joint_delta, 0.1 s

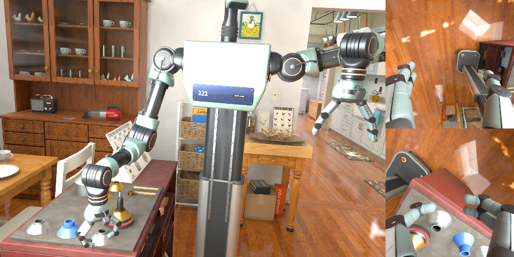R joints 9 12 77 12 -89 38, 449 -323 77, -6 1 -100, 76 -65 -5, 46, tips 0 -32 129, 12 31 131, -12 31 131. L joints 5 106 130 -74 84 -52, 360 375 499, 0 0 -100, 0 -100 0, 126, tips 0 75 145, 12 -74 147, -12 -74 147. Torso joints 938. Base. Camera 1253 137 667, -96 -21 -21, -22 97 5

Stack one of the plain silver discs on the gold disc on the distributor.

R496501506501499501501t500500500i500500500m500500501 L507491503496509504500 B500500500
